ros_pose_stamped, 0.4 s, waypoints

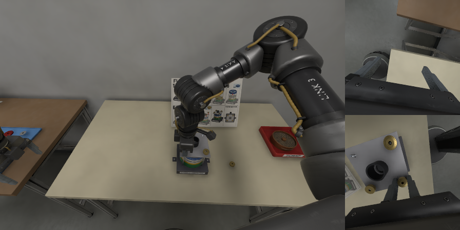R 418 -143 1017, 0 0 -100, -95 31 0, 24. L 500 469 1013, 0 0 -100, 96 -28 0, 110. Base. Camera 129 -20 1520, 70 -17 -69, -24 -97 0
right_pose: {position: {x: 0.4179, y: -0.1434, z: 1.0166}, orientation: {x: 0.586, y: -0.810, z: -0.001, w: 0.001}}
right_gripper: {position: 0.0244}
left_pose: {position: {x: 0.5002, y: 0.4693, z: 1.0128}, orientation: {x: -0.801, y: -0.599, z: -0.002, w: 0.000}}
left_gripper: {position: 0.1100}
base: {forward: 0.0000, left: 0.0000, turn_left: 0.000}

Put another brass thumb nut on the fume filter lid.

right_pose: {position: {x: 0.4196, y: -0.1414, z: 1.0155}, orientation: {x: 0.115, y: -0.993, z: 0.001, w: -0.001}}
right_gripper: {position: 0.0155}
left_pose: {position: {x: 0.5010, y: 0.4695, z: 1.0123}, orientation: {x: -0.801, y: -0.599, z: -0.002, w: 0.001}}
base: {forward: 0.0001, left: 0.0000, turn_left: 0.000}
